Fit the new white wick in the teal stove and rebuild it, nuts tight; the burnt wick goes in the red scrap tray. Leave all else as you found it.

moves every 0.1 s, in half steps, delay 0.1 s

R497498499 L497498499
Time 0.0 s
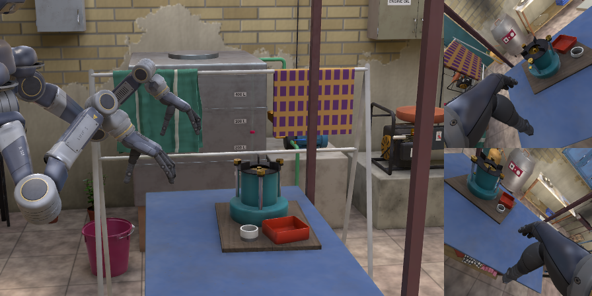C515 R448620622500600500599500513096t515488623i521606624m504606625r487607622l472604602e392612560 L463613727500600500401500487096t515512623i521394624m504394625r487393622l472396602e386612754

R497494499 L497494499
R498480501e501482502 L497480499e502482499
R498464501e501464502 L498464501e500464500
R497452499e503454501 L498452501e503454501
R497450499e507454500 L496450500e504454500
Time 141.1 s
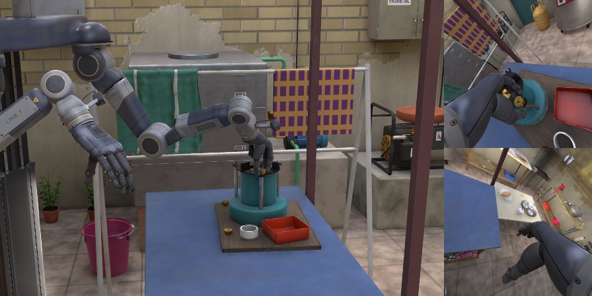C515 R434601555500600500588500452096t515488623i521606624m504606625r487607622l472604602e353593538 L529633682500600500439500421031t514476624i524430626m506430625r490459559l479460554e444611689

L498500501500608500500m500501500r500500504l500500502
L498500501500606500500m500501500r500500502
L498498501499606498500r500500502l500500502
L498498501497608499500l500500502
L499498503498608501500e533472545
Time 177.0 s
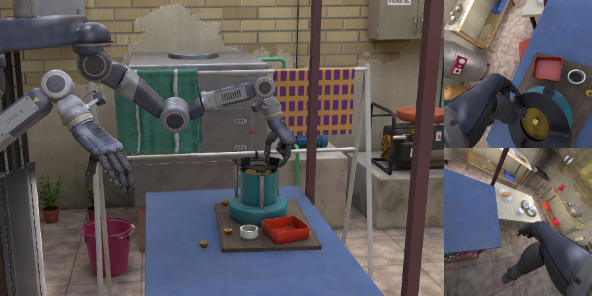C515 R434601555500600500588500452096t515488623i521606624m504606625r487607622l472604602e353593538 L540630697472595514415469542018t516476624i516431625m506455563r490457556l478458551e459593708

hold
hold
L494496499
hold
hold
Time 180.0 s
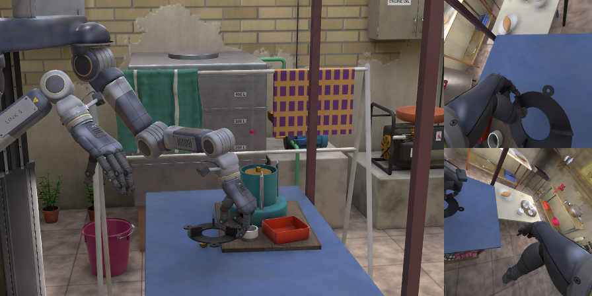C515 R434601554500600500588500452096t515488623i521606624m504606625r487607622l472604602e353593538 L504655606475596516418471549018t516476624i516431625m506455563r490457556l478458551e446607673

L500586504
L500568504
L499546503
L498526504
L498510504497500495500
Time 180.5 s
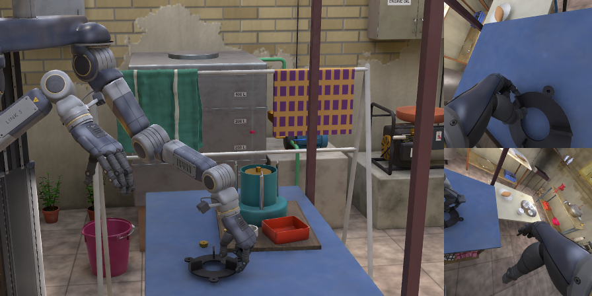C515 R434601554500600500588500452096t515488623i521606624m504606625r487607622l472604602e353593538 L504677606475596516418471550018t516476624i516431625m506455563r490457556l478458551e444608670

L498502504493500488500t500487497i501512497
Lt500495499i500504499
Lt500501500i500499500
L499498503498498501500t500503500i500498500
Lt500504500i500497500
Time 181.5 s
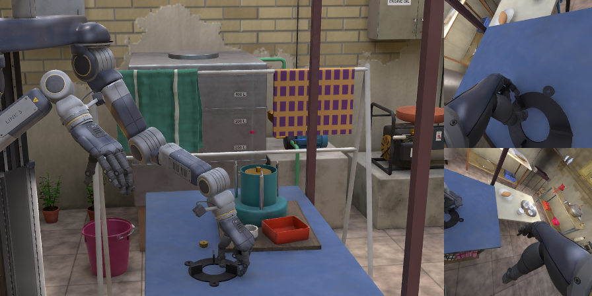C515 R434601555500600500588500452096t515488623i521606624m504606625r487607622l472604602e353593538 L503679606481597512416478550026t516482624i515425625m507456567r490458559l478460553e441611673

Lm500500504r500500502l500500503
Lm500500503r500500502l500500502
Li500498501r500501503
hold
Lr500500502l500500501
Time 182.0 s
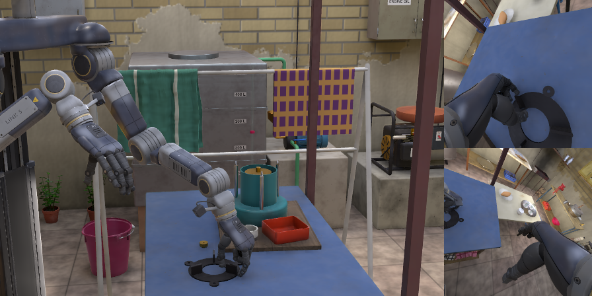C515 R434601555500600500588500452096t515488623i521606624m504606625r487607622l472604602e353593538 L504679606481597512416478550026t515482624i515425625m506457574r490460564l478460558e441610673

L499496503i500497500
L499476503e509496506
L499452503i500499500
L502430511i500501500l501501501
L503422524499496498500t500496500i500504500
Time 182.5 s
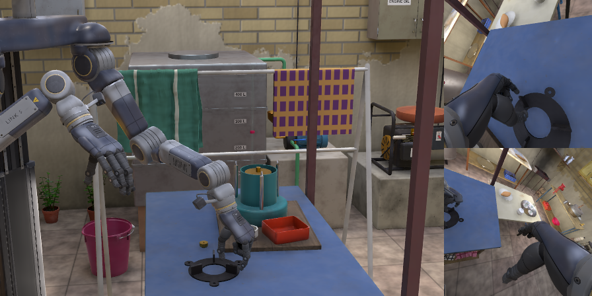C515 R434601554500600500588500452096t515488623i521606624m504606625r487607622l472604602e353593538 L504672606481597512417477550028t515482624i515423626m506457574r490460566l478460559e442610675

L510430550498492497500t500495500i500506500
L516444575500490496500i500506500
L521452589500488496500t500496500i500506500
L523454592500488496500t500496500
L521454593500488496500t500499500
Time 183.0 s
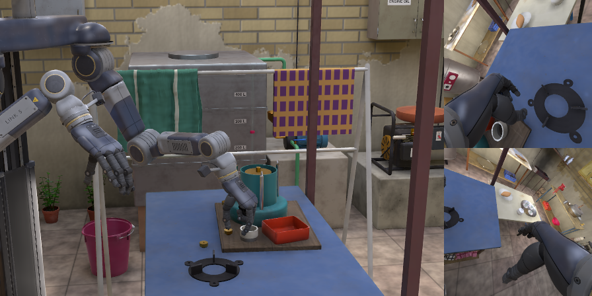C515 R434601555500600500588500452096t515488623i521606624m504606625r487607622l472604602e353593538 L508655624484598509411482543018t515477624i515430626m507457574r490460566l479461560e439614684

L521454593498486494500t500493499i501509498m500500499r500500499l500499499
L521454593498486494500t500498499i500503499m500500501r499500500
L523454592498488494500t500499500i500499500l500499500
L523454592500488496500r500500501l500500501
L521454593500486496500
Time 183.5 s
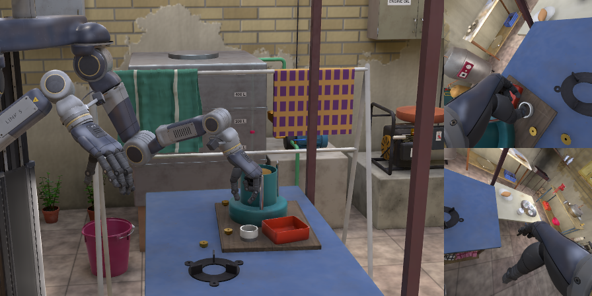C515 R434601555500600500588500452096t515488623i521606624m504606625r487607622l472604602e353593538 L514642649489599505406488532013t515473624i516434625m507457574r490460566l479460559e434617692

L523454592498486494500e505496527
L522454590498486494500
L520452591498488494500
L520454591498488494500
L521454593498486494500
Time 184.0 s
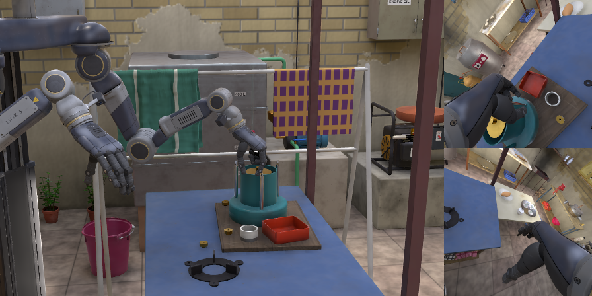C515 R434601555500600500588500452096t515488623i521606624m504606625r487607622l472604602e353593538 L520630675494600502402494519014t515474624i516433625m507457575r490460566l479461560e435617699

L521454593498486494500
L521460589498488494500
L519472583498488497500
L516502566498490497500
L510532546501492497500
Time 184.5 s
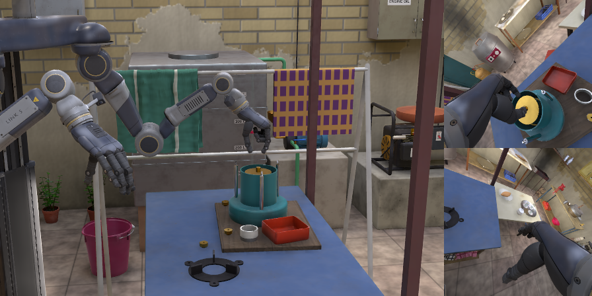C515 R434601555500600500588500452096t515488623i521606624m504606625r487607622l472604602e353593538 L527620698499600500400499508014t515474624i516433625m507457575r490460566l479461560e439613705

L503544524
L498538508
L498522501
L497506499499500498500
hold
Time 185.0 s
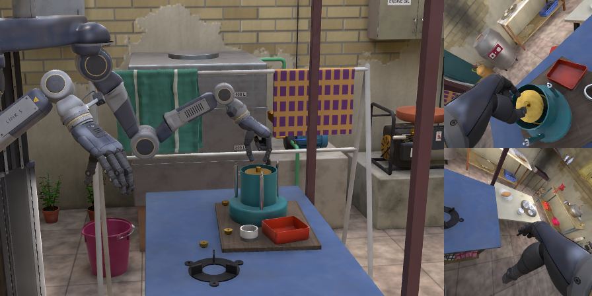C515 R434601555500600500588500452096t515488623i521606624m504606625r487607622l472604602e353593538 L528629703499600500400499505014t515474624i516433625m507457575r490460566l479461560e435616705

hold
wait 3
L498500501
L500500500
hold
L498498501
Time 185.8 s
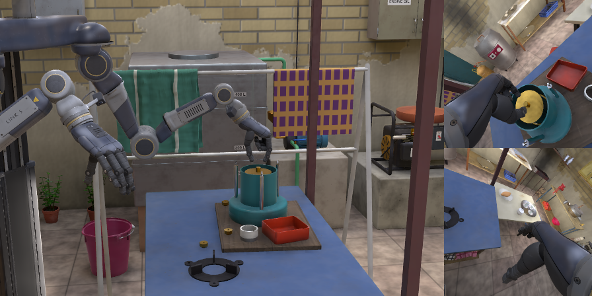C515 R434601555500600500588500452096t515488623i521606624m504606625r487607622l472604602e353593538 L528629703500600500400500505014t515474624i516433625m507457575r490460566l479461560e435616705

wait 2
L497516499
L497534499
L497538499
L496532500
L496518500
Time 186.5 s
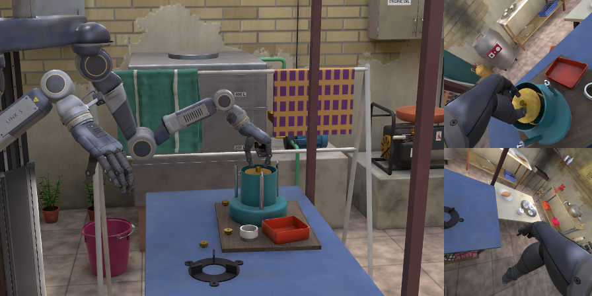C515 R434601555500600500588500452096t515488623i521606624m504606625r487607622l472604602e353593538 L528635703500600500400500505014t515474624i516433625m507457575r490460566l479461560e432617704

L498506501
hold
Lt500496500i500503500
Lt500495500i500504500
hold
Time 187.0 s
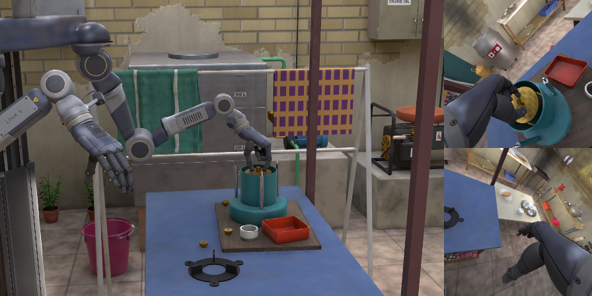C515 R434601555500600500588500452096t515488623i521606624m504606625r487607622l472604602e353593538 L528637703500600500400500505012t515472624i516434625m507457575r490460566l479461560e431618704

Lt500496500i500504500
Lt499496500i500505500
Lt499501500i500505500
Lt500502500i501505500
Li500506500
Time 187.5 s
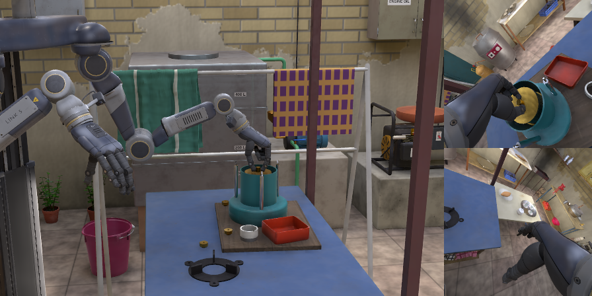C515 R434601555500600500588500452096t515488623i521606624m504606625r487607622l472604602e353593538 L528637703500600500400500505006t515469625i515439626m507457575r490460566l479461560e431618704

hold
Li501506500
Lt500497500i501504499
Lt500492498i501508497m500500498r500500498l500500499
Lt501487496i502513494m500500497r500500497l500500497
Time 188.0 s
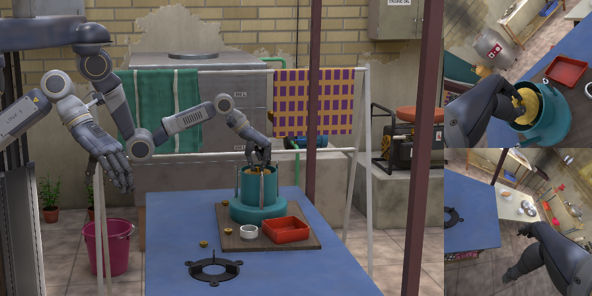C515 R434601555500600500588500452096t515488623i521606624m504606625r487607622l472604602e353593538 L528637703500600500400500505005t515470625i516444626m507457575r490460566l479461560e431618704

Lt501486496i502514494m500500497l501500497
Lt501486496i502514495m500500497r500500497
Lm500500497r500500497l501499498
Lm500500497l500500498
Lm500500497r500500497l500500498
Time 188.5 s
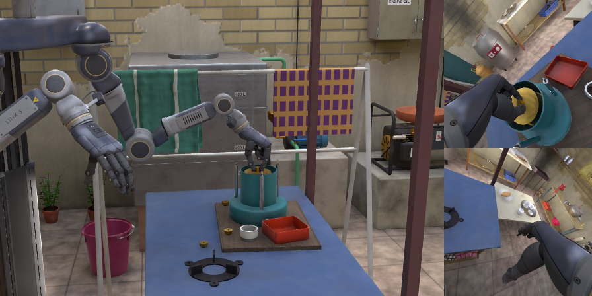C515 R434601555500600500588500452096t515488623i521606624m504606625r487607622l472604602e353593538 L528637703500600500400500505003t515468624i516444626m507457570r490460562l479460556e431618704

Lm500500497r500500497l500500498
L497500502
L497490502m500500497r500499497l500499498
L497478502
L498472501t501489497i502512496m500500497l500499498e511492510
L500474500t501493498i501508497m500499498r499499499
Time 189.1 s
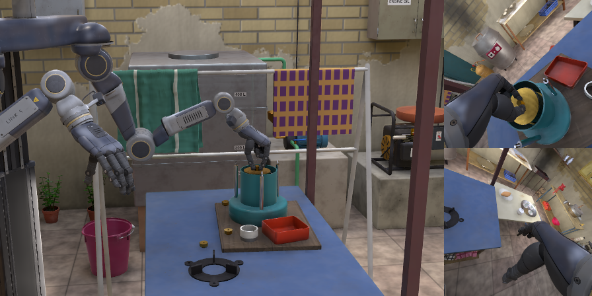C515 R434601555500600500588500452096t515488623i521606624m504606625r487607622l472604602e353593538 L528635703500600500400500505003t515468624i516445626m507456565r490459558l479459553e432617704

L498484501t501494499i501506498m500499499r499498499
L497492499i501507497m500499501r499499500
Lt501491498i501508497m500500501
Lt502489497i502510497m499500500
L498496501t502487496i502511496m500500499r500499499
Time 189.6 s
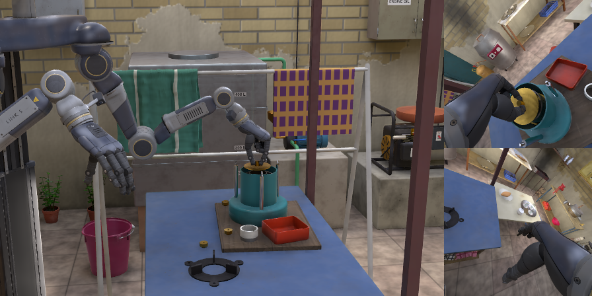C515 R434601555500600500588500452096t515488623i521606624m504606625r487607622l472604602e353593538 L528632703500600500400500505004t515469625i516445625m507455564r490458557l478459551e433616705

L497478507t502486496i502513495
L496462517i502514495
L493470538m500500499
L490488563
L485504585
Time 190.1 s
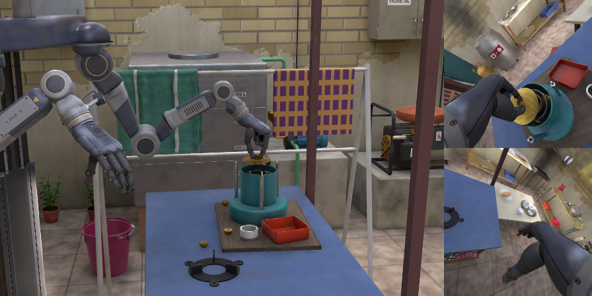C515 R434601555500600500588500452096t515488623i521606624m504606625r487607622l472604602e353593538 L527627707500600500400500505003t515468624i516445626m507455563r490457556l478459551e435615707

L482512599
L482516603
L484516602
L485522599
L484532595502500499500
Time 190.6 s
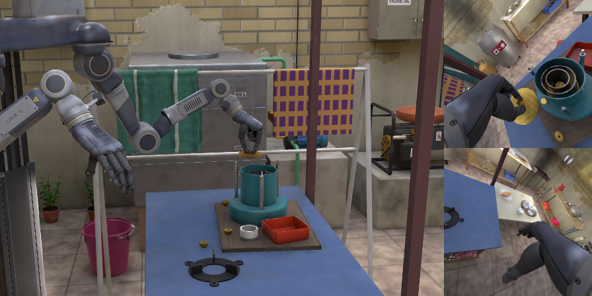C515 R434601555500600500588500452096t515488623i521606624m504606625r487607622l472604602e353593538 L523630733500600499400500505003t515468624i516445626m507455563r490457556l478459551e433614714

L484556579
L488576560
L492590536
L495598515
L497602502
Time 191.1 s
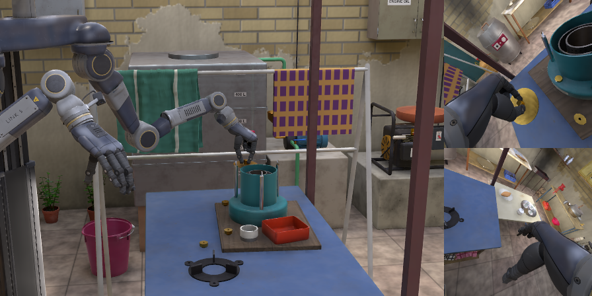C515 R434601555500600500588500452096t515488623i521606624m504606625r487607622l472604602e353593538 L520648752500600500400500505003t515468624i516445626m507455563r490457556l478459551e431614717

L497600499
L497588499
L497570499
L499546498
L497526499t502489497i501510496
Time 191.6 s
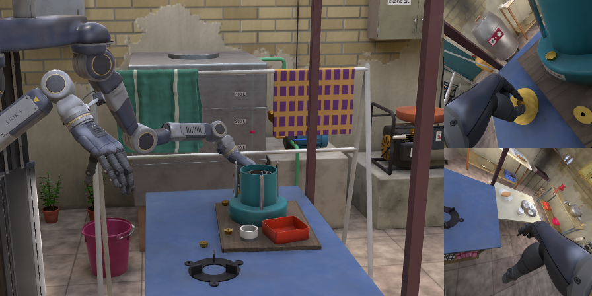C515 R434601555500600500588500452096t515488623i521606624m504606625r487607622l472604602e353593538 L520673753500600500400500505003t515468624i516445626m507455563r490457556l478459551e430615715

L497510499t501496499i501503499
Lt500501500i500499500
Lt500502500i500498500
Lt500503500i500497500
Lt500504500i499496500
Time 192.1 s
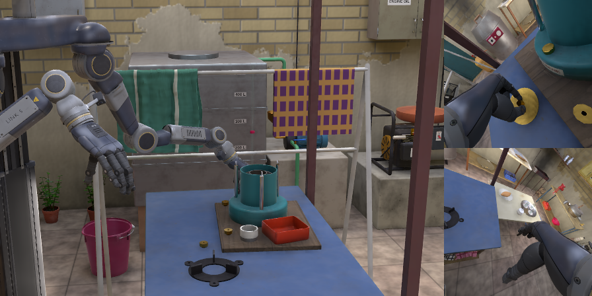C515 R434601555500600500588500452096t515488623i521606624m504606625r487607622l472604602e353593538 L520677753500600500400500505006t515470624i516443626m507455563r490457556l478459551e430615715

Lt500507500i499489500m500501505r500502503l500501502
Lt500504500i499491500m500501504r500503504l500502505
Lt501500500m500501508r500502506l500501504
hold
Lm500499504l501500502
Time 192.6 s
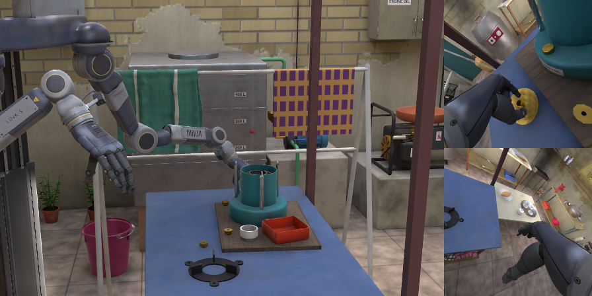C515 R434601555500600500588500452096t515488623i521606624m504606625r487607622l472604602e353593538 L520677753500600500400500505016t515476624i515432626m507456568r490460560l478460555e430615715

Lm500500502r500500502
Lm499500502r500500502
Lr500500502l500500502
Lm500500502r500500502
L497496499r500500502l500500502
L497482499e495500508
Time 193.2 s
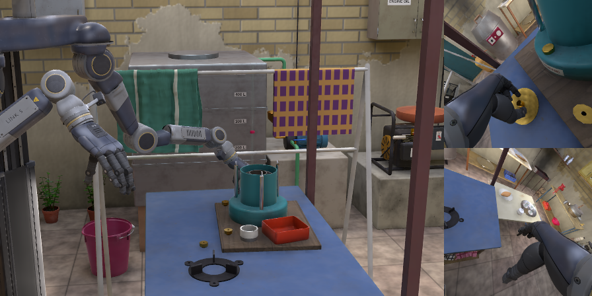C515 R434601555500600500588500452096t515488623i521606624m504606625r487607622l472604602e353593538 L520677753500600500400500505015t515474624i515432626m506457574r490460565l478461559e430615715

L497468499
L498466501
L497472499
L497482499
hold
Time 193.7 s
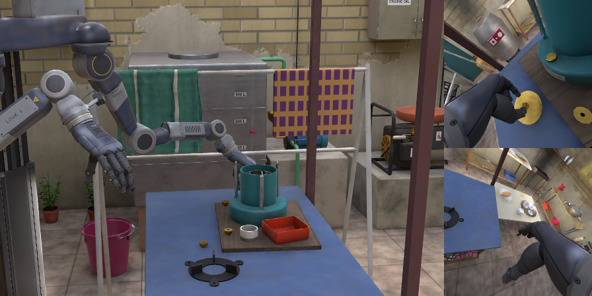C515 R434601555500600500588500452096t515488623i521606624m504606625r487607622l472604602e353593538 L520670753500600500400500505015t515474624i515432626m507457574r490460566l478461559e429615716

L498498501
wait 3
Lt500502500i500497500m500500501
Lt499516502i500481499m499496511r500501505l501501501
Lt499537498i502459493m497473535r498491529l501501516
Lt499551488i503449484m495435538r495455548l497479541
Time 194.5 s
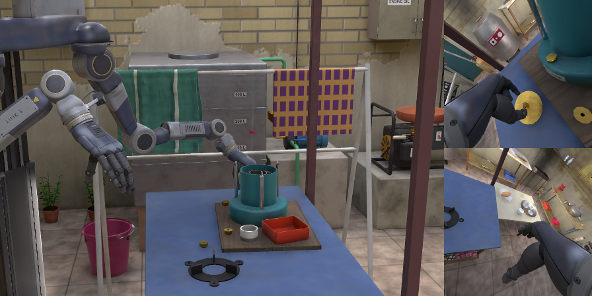C515 R434601555500600500588500452096t515488623i521606624m504606625r487607622l472604602e353593538 L520670753500600500400500505030t515483626i515421626m506455581r490461569l479461561e429615716

Lt499543483i506459483m498422521r493420535l490439539
Lt499528484i505477487m500444501r499425511l490415506
Lt501512491i503491494m502475494l493436485
Lm501489495r504483492l499471480
Lt501502497r501490495l500492491
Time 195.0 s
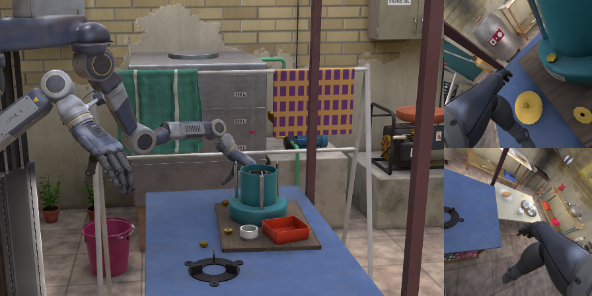C515 R434601555500600500588500452096t515488623i521606624m504606625r487607622l472604602e353593538 L520670753500600500400500505096t514535608i521371607m504375611r487377609l469379589e429615716

L499486498
L499462498
L498436501r500499499l500499499
L498412501
L499400491500504500500
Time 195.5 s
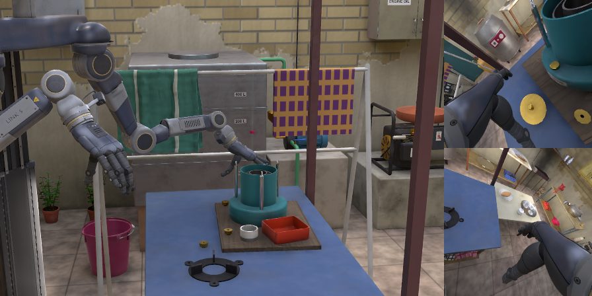C515 R434601555500600500588500452096t515488623i521606624m504606625r487607622l472604602e353593538 L520660753500600500400500505096t515536606i521371607m504370608r487369605l469375583e429615716

L499400477500512500500
L503412460498520501500t500497503r500505504l502504505
L507428444498528501500i500502501m500501500
L508448434500534500500i500503503m500503503r500503503l501503503
L508464431500536500500t500499500i500501501m500500501r500501501l500501501
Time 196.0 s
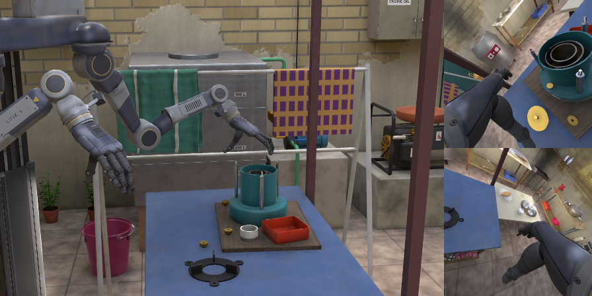C515 R434601555500600500588500452096t515488623i521606624m504606625r487607622l472604602e353593538 L521637742500600500403500523096t515534608i521372608m504370608r487373608l470378587e433613718

L507476429498536501500t500496502i500502501m500501501
L507480432498536501500t500500501i500501500
L507482432500536500500t500498502i500502502m500502501
L508482431500536500500t500495503i500503502m500503501
L507482429498536501500t501500500i500498499m500499500
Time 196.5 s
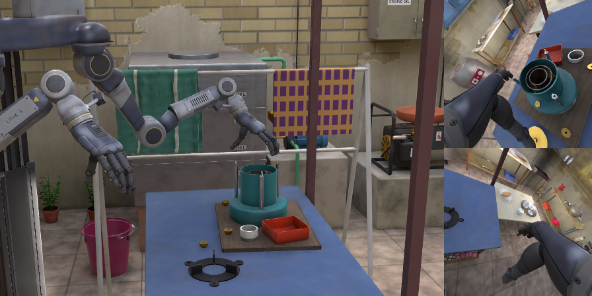C515 R434601555500600500588500452096t515488623i521606624m504606625r487607622l472604602e353593538 L524631723500600501416500555096t515532610i521374610m504372610r487373608l471380590e437610717

L506482430498534501500t500497502i500500499m500501500
L508482434499534498500t500503499i500500501m500501502
L507484436499532498500t500499500i500501501m500501500
L504494450500526500500t500496502i500503502m500501500
L502512470500516500500t500502499i500500501m500501501
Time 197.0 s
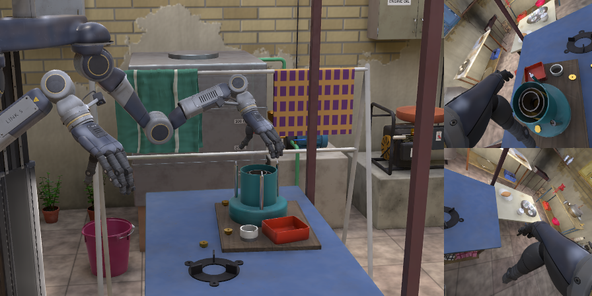C515 R434601555500600500588500452096t515488623i521606624m504606625r487607622l472604602e353593538 L527627705500600500438500578096t515530611i521375611m504374611r487373608l471380589e444606715

L499516487t500503499
Li500499500m500500501
hold
hold
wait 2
L498516501
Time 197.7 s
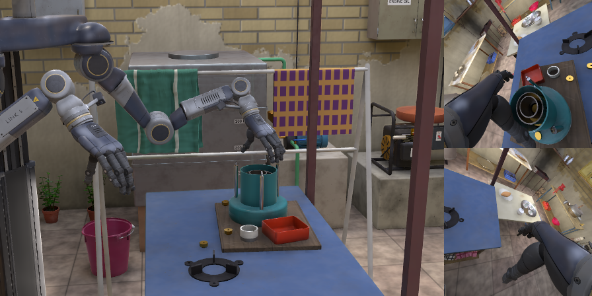C515 R434601555500600500588500452096t515488623i521606624m504606625r487607622l472604602e353593538 L527629702500600500442500581096t515532611i521375611m504374612r487373608l471380589e445606714

L498534501500502500500t500496503i500505504m500504504r500504504l501504504
L497540499t500494504i500506505r500505504
L497536499i500505504m500505504r500506504
L497532502
L498526501m500502501
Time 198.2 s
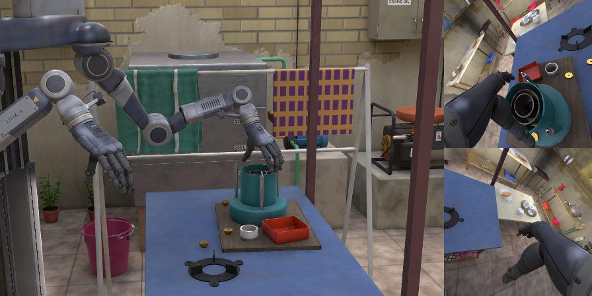C515 R434601555500600500588500452096t515488623i521606624m504606625r487607622l472604602e353593538 L527637702500600500442500582096t515527614i521380616m504378616r487378612l472384593e443608713

L497516499t500502499i500501500l500499499
L497504499t500499500i500504501m500502500
Lt500501500i500501500m500501500
Lt500497502i500503502m500501501r500507505l500505504
Lt500500501i500500501m500502502r500502502l500503503
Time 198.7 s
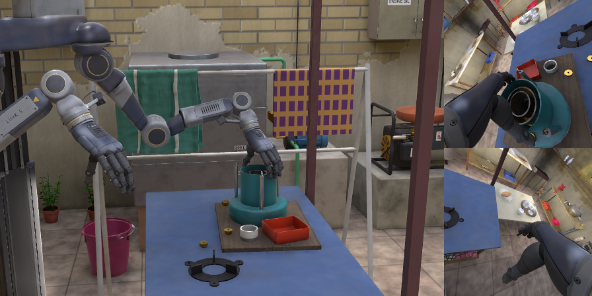C515 R434601555500600500588500452096t515488623i521606624m504606625r487607622l472604602e353593538 L527641702500600500442500582096t515526615i521383617m504381617r487380613l472384594e442609713

Lt500495502i500503502m500504503r500504503l500505504
Lt500495503i500504503m500504504r500505503l500508506
Li500504503m500504503r500505503l500509506
Li500504503m500505503r500505503
Lt500502498i500501500m500506503r500505503
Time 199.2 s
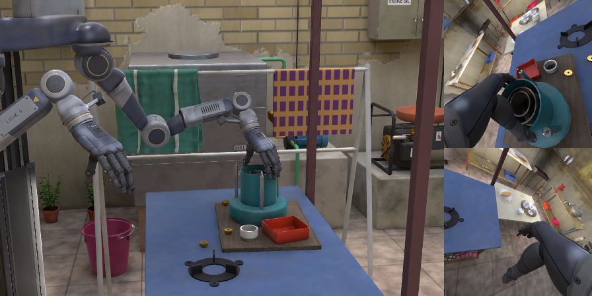C515 R434601555500600500588500452096t515488623i521606624m504606625r487607622l472604602e353593538 L527641702500600500442500582096t515522618i521386620m504385621r487388618l472396602e442609713

Li500500499m500505503l500503502
Lm500502501r500505502l500504502
Lt500493503i500506503r500503501l500497499
Lt500487505i500509504m500503499
Lt501483506i500511504m500505500
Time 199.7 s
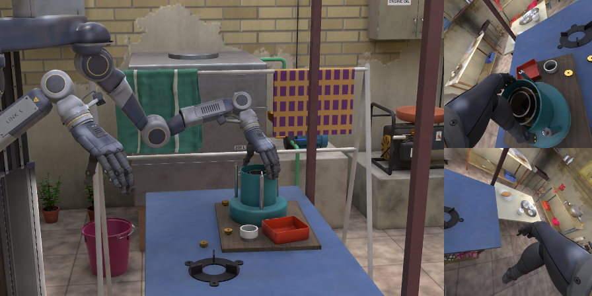C515 R434601555500600500588500452096t515488623i521606624m504606625r487607622l472604602e353593538 L527641702500600500442500582096t515523617i521387620m504390624r487394622l472400605e442609713

Lt500486505m500506501r500504501
Lt500489503i499512504m500507501
Lt498490502
hold
hold
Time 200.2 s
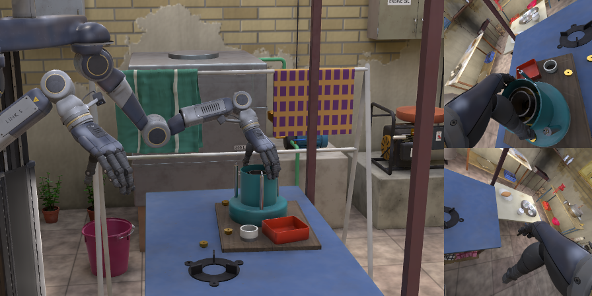C515 R434601555500600500588500452096t515488623i521606624m504606625r487607622l472604602e353593538 L527641702499600501442499582096t516518620i521387620m504389623r487393621l473398604e443608713

L497488499e500498507
L497478499t497491502m501508502r501505501
L498472501
L498472501t496492502m501509502
hold
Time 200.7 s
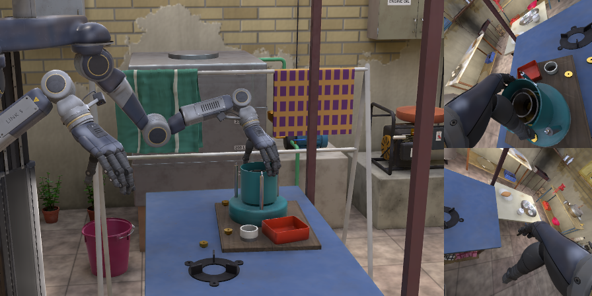C515 R434601555500600500588500452096t515488623i521606624m504606625r487607622l472604602e353593538 L527638702500600500442499582096t516518620i521387620m504389623r487393621l472398603e443608714

hold
L497496499
hold
L498492501t496491502m501508501r501505501
L498474501
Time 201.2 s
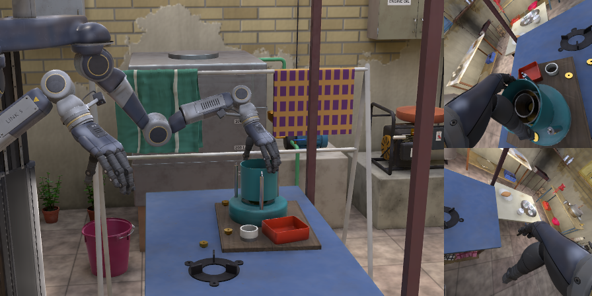C515 R434601555500600500588500452096t515488623i521606624m504606625r487607622l472604602e353593538 L527636702500600500442500582096t515519620i521388621m504389623r487394621l472398603e443607714

L497448499
L497422499
L496404500
L490396504
L482398509498498501500t496492502r502506502
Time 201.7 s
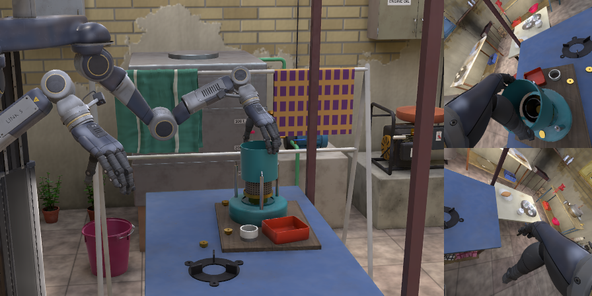C515 R434601555500600500588500452096t515488623i521606624m504606625r487607622l472604602e353593538 L527617702500600500442500582096t515519620i522388621m504389623r487394621l472398603e448603716

L463418521498496501500
L445442532500494500500
L426470544501492502500e464516532
L413494550501492502500t498491502i498511504r501505501e441524549
L408510553499492503500e425528554
